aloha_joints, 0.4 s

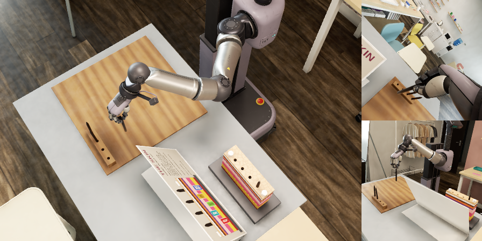R joints 100 43 -126 79 108 -87 -30, 140 -691 307, 0 -1 -100, -2 -100 1, 2, tips 13 33 105, 18 48 106, 3 46 105, -11 41 102. Torso joints 734. Base. Camera 794 -878 1576, -37 24 -90, 58 81 -2
[1.752, 0.752, -2.200, 1.382, 1.877, -1.525, -0.515, 0.02, 0.013, 0.033, 0.105, 0.018, 0.048, 0.106, 0.003, 0.046, 0.105, -0.011, 0.041, 0.102, 0.734, 0.000, 0.000, 0.000]

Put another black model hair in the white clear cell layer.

[1.590, 0.420, -2.220, 1.715, 1.790, -1.637, -0.482, 0.00, 0.014, 0.041, 0.102, 0.017, 0.042, 0.104, 0.004, 0.043, 0.104, -0.011, 0.041, 0.102, 0.735, 0.000, 0.000, 0.000]
